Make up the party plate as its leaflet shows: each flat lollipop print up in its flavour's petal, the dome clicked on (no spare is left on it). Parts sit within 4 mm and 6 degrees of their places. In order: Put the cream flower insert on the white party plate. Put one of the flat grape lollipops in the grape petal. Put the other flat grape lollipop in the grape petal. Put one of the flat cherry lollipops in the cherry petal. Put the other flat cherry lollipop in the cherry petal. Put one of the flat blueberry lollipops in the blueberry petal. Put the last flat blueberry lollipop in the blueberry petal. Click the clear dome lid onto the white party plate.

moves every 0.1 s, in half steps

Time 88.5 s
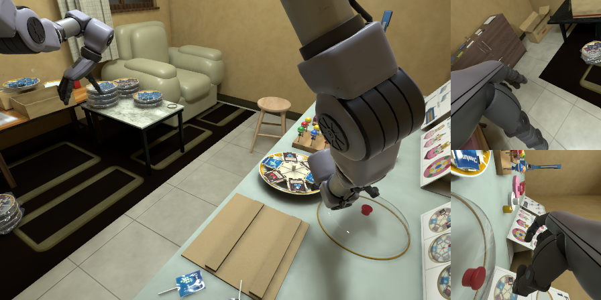C532 R604614389579559483535478591026t515519608i523575610m505544574r489540566l473538560e541532322 L375590476502600508585494553096t515512623i526395624m505394625r484394622l460398603e386526405

R449502456
R457502460
R472500474500502500500
R487498487
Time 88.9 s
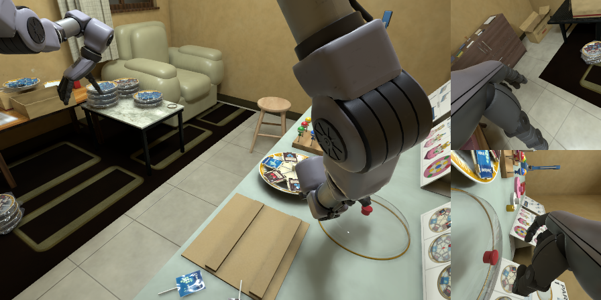C532 R596614381579559483536478591026t515519608i523575610m505544574r489540566l473538560e538531314 L375590476502600508585494553096t515512623i526395624m505394625r484394622l460398603e386526405

hold
hold
hold
R502508500
R506518498
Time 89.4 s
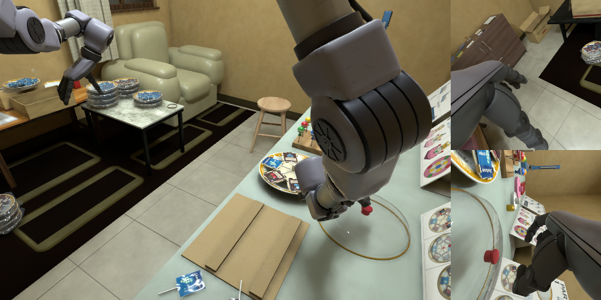C532 R596614381579559483536478591026t515519608i523575610m505544574r489540566l473538560e537531314 L375590476502600508585494553096t515512623i526395624m505394625r484394622l460398603e386526405

R510532499502500500500
R514542497
R516546497
R514546497
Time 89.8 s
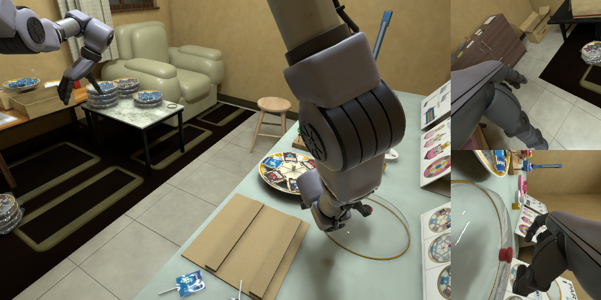C532 R599623381579558483536477590026t515519608i523575610m505544574r489540566l473538560e535535320 L375590476502600508585494553096t515512623i526395624m505394625r484394622l460398603e386526405

R512540497
R508530499
R504520498
R502512498
